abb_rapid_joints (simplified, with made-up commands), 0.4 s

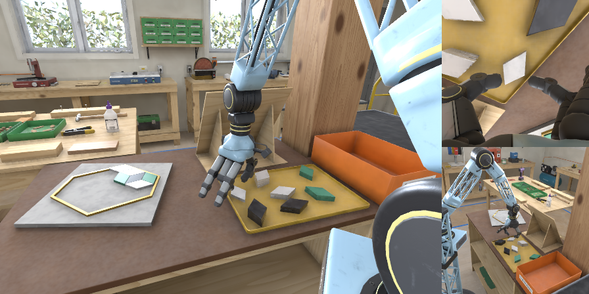R joints 53 31 8 121 -8 27 -114, 440 -393 923, 1 0 -100, 25 97 0, 46, tips 0 -36 158, 30 124 157, 0 33 161, -30 124 157. Torso joints 544. Base. Camera 197 210 1329, 41 -82 -39, -89 -45 1
MoveAbsJ [52.5,31.4,7.6,121.4,-7.7,27.5,-114.4], v10, fine, tool0;
g_MoveTo 45.9;
Set_thumb [0.0,-35.9,157.8];
Set_index [30.3,124.3,156.8];
Set_middle [0.0,33.3,160.6];
Set_ring [-30.3,124.5,156.8];
Set_torso [543.9];
Set_base [0.0,0.0,0.0];

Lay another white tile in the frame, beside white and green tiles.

MoveAbsJ [52.6,31.4,7.4,121.4,-8.0,27.5,-114.4], v10, fine, tool0;
g_MoveTo 46.6;
Set_thumb [0.0,-36.7,158.0];
Set_index [30.3,124.4,156.7];
Set_middle [0.0,33.4,160.5];
Set_ring [-30.3,124.1,157.3];
Set_base [0.3,0.0,0.0];
